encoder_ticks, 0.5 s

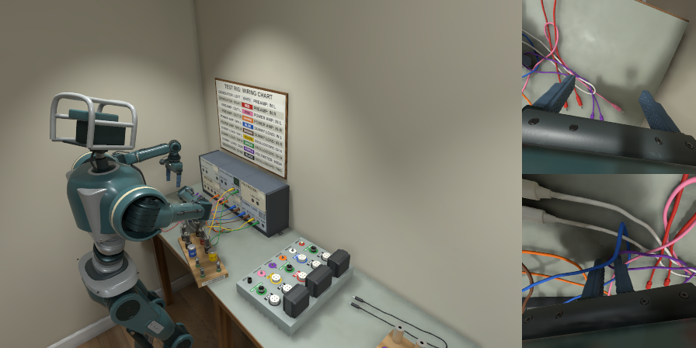R joints 62 -14 -95 59 43 -65 62, 476 178 821, 39 16 -91, -37 93 0, 16. L joints 58 56 -53 82 76 -108 22, 460 394 958, -21 -1 -98, -2 100 0, 98. Torso joints 445. Base. Camera -243 -1115 1779, 60 66 -44, 73 -68 -2
2755,1889,963,2719,2541,1309,2756,16,2708,2683,1447,2983,2911,818,2293,98,445,0,0,2048

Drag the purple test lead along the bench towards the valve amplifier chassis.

2755,1889,963,2719,2541,1309,2756,0,2708,2683,1447,2983,2911,818,2293,98,445,0,0,2048
